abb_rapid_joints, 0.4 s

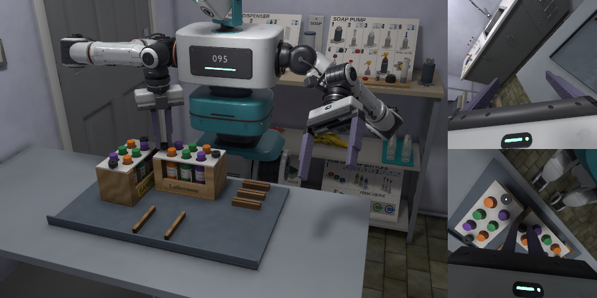R joints 102 34 -88 116 -78 93 -133, 373 -103 984, 0 0 -100, -58 82 0, 23. L joints 18 57 8 129 -132 83 -12, 526 374 1054, 82 0 -57, -37 -76 -53, 128. Torso joints 342. Base. Camera 1412 439 1541, -85 -29 -45, -31 95 -2
T_ROB_R: MoveAbsJ [101.6,33.8,-88.1,115.5,-77.6,93.2,-133.1], vmax, fine, tool0;
T_ROB_R: g_MoveTo 22.9;
T_ROB_L: MoveAbsJ [17.7,56.6,7.6,129.1,-131.9,83.0,-11.9], vmax, fine, tool0;
T_ROB_L: g_MoveTo 128.0;
Set_torso [341.9];
Set_base [0.0,0.0,0.0];

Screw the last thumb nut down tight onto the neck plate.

T_ROB_R: MoveAbsJ [104.7,33.9,-91.4,115.6,-76.1,90.7,-82.8], vmax, fine, tool0;
T_ROB_R: g_MoveTo 0.0;
T_ROB_L: MoveAbsJ [17.9,56.6,7.5,129.0,-131.8,83.1,-11.9], vmax, fine, tool0;
Set_base [-0.1,0.0,0.0];
